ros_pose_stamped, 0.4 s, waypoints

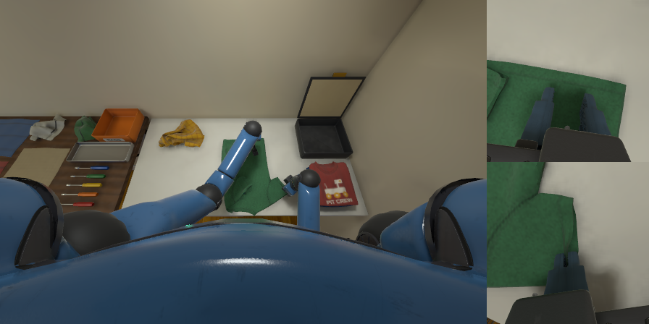R 343 -210 17, 15 13 -98, 66 -75 0, 3. L 609 -34 63, 43 1 -90, 3 -100 0, 33. Base. Head 0 63. Camera 93 0 796, 46 0 -89, 0 -100 0
right_pose: {position: {x: 0.3431, y: -0.2102, z: 0.0167}, orientation: {x: -0.931, y: -0.351, z: -0.096, w: 0.036}}
right_gripper: {position: 0.0030}
left_pose: {position: {x: 0.6091, y: -0.0335, z: 0.0634}, orientation: {x: -0.975, y: -0.014, z: -0.222, w: 0.004}}
left_gripper: {position: 0.0326}
base: {forward: 0.0000, left: 0.0000, turn_left: 0.000}
head: {pan: 0.003, tilt: 1.098}

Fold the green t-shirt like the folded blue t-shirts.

right_pose: {position: {x: 0.3427, y: -0.2102, z: 0.0154}, orientation: {x: -0.931, y: -0.351, z: -0.096, w: 0.036}}
right_gripper: {position: 0.0003}
left_pose: {position: {x: 0.6113, y: -0.0773, z: 0.0514}, orientation: {x: -0.972, y: -0.038, z: -0.233, w: 0.010}}
